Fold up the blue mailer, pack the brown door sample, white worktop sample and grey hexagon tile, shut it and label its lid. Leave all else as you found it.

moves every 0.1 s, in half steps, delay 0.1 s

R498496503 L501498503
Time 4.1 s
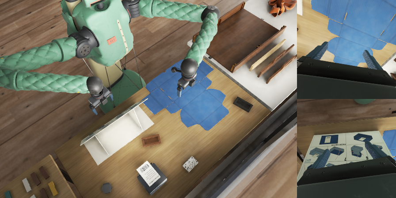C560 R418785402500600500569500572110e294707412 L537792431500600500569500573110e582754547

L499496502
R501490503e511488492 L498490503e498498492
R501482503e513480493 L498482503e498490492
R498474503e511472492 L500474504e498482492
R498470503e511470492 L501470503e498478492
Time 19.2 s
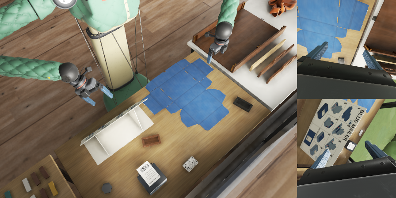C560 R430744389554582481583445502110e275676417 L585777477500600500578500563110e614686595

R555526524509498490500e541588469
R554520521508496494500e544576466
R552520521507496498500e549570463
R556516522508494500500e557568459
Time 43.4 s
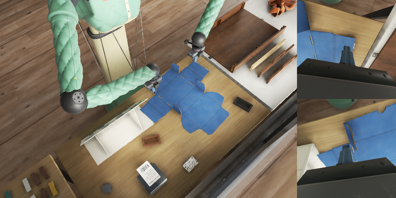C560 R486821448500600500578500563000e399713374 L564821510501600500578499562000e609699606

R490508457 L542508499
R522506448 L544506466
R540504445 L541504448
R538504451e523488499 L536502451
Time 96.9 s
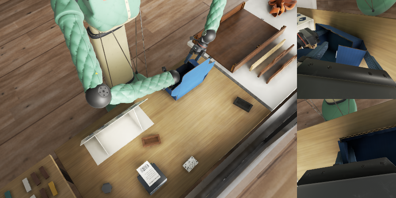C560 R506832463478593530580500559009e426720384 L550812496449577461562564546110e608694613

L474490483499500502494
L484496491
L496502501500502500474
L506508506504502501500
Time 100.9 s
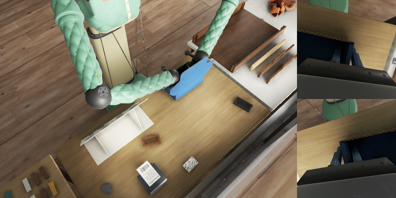C560 R505829462479594528580500560028e426718382 L553829497480594527580500559028e614699569

R492398500472498481505 L499398504474500482495
R483398480481490486500 L523406495480500490500e503452558
R475402459494482492504 L552416483492500500491
R469408444501476498500e455422471 L565420472496500505500
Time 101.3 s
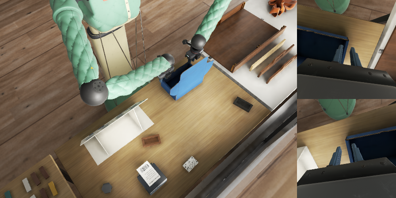C560 R503805460492599510577500563037e422696375 L556806496491599510580501559018e615686586

R467414437501474498506e450422474 L565420472498500506495
R461424431499474497500e438432477 L564420476496500505500
R454440421499474497505e425442479 L565418480496500505496
R461468410499474497500e429460484 L562418482497498503500
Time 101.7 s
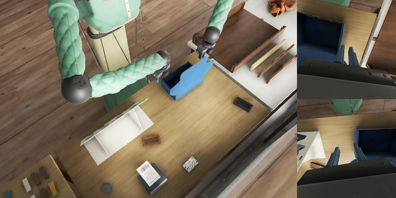C560 R497789448492599509566499575043e412683370 L569791491487599508580506559014e614680594

R475486398499472497505e437468487 L563416480497498503500
R507500397499472497500e468488494 L562420477496500505500
R537500394499474497505e496490499 L566420477496500505491
R556498400499474497500e522490503 L567416475496500505500
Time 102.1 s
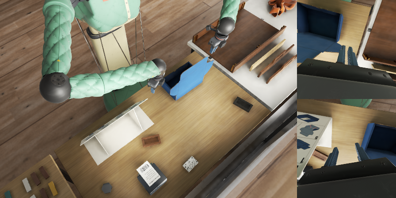C560 R493785427493600506549498587053e398676367 L583774487484599505579510560009e613675601

R555502406497474497505 L558428481498500506500
R539498401497474495500 L537450489
R512498395497472495506 L509480499
R475502398497472495500e468500496
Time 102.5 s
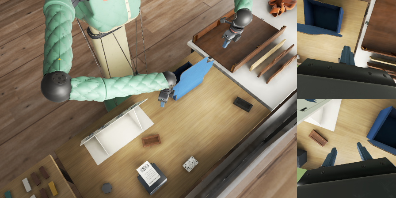C560 R505785406494600504532498595063e399674368 L596760483480598503579514560000e613671603

R451510403497474495505e451500495
R441534414497474497500e457518497
R447560429499474497505e471536499
R458582445499474497500e485552502
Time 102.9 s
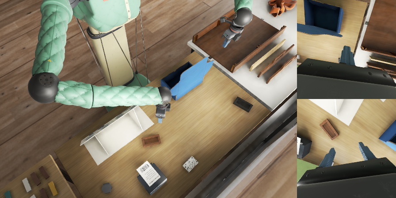C560 R497788385496600502512498599074e388674367 L595759483481598503579514560000e612671604

R468594456499474497504e497556503
R468602461497474497500e507558504
R468600461497476495505e505558506
R468598463497478495500e510562507
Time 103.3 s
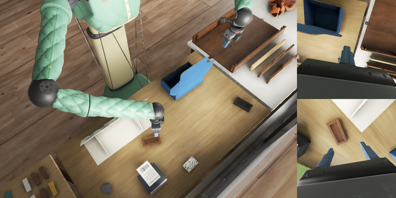C560 R490808375498600501493499600083e385684367 L595760483480598503579514560000e612671604

R471592466499478497500e514558509
R481556479499486497500
R492518493
hold
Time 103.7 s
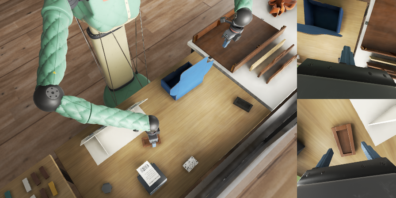C560 R484827368500600500478500598088e384693368 L595759483481598503579514560000e612671604

hold
hold
hold
R497498501 L496496499
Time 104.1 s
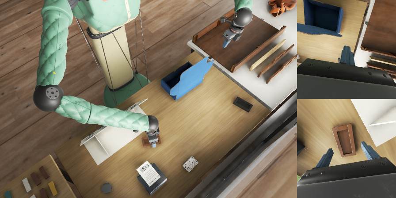C560 R485826367500600500478500598088e384693368 L595759483480598503579514560000e612671604

hold
L496496501
hold
R499496502
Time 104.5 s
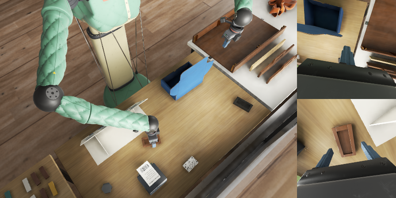C560 R485827367500600500478500598088e384693368 L595759483480598503579514560000e612671604

hold
R496508501
R489528496500502500500
R489538496500504500500
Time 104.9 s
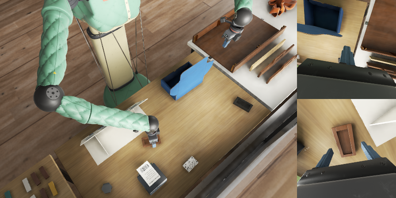C560 R484828367500600500479500598088e384694368 L595759483480598503579514560000e612671604

R492530498
R496518501
hold
hold
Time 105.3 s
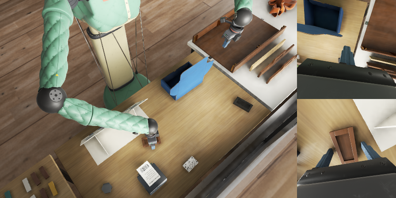C560 R483834367500600500480500598088e385698369 L595759483480598503579514560000e612671604

R498496499
R498498499500500500460
R498498499500500500460
R497498501500500500460
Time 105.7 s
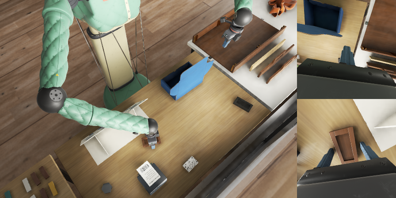C560 R483834367500600500480500598072e385698369 L595759483480598503579514560000e612671604

R497498501500500500477
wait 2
R497492501
R497480501e511494499
R498456499e501476496
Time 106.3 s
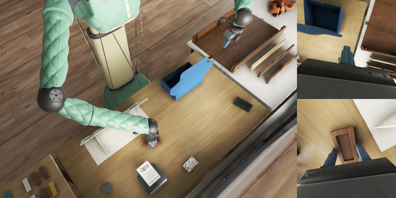C560 R483834367500600500480500598057e385698369 L595759483480598503579514560000e612671604

R497430501e494466494
R497432501e491470495
R497462501e503490499
Re510504501
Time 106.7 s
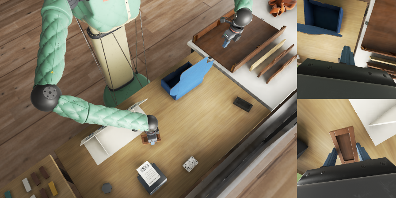C560 R484823367500600500480500598057e382691368 L595759483480598503579514560000e612671604

R497500501
hold
hold
R503452509500506500500
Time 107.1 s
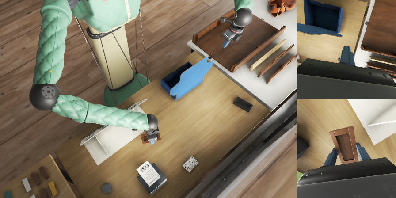C560 R484822367500600500480500598057e381690368 L595759483480598503579514560000e612671603

R511408520500512500500e497458495
R516384524500516500500e502446494
R515388526500516500500e501452496
R516390524500516500500e499456497
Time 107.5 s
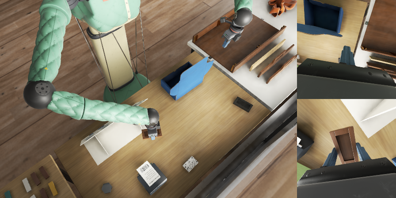C560 R486807370500600500487500599057e379682367 L595759483480598503579514560000e612671604

R514390523500516500500e501452498
R514392521500516500500e504450499 Le504504480
R514392523502516501500e508450500
R516390524502516501500e510454501
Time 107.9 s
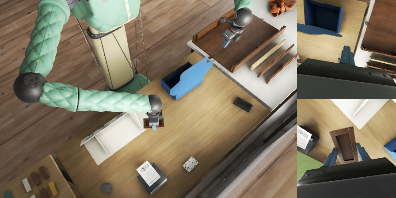C560 R489784375500600499499501600057e377671366 L595759483480598503579514560000e612671603

R515392526500516500500e506454502
R516392528500516500500e516454503
R521398534500516500500e524460503
R535412549500518500500e541466502
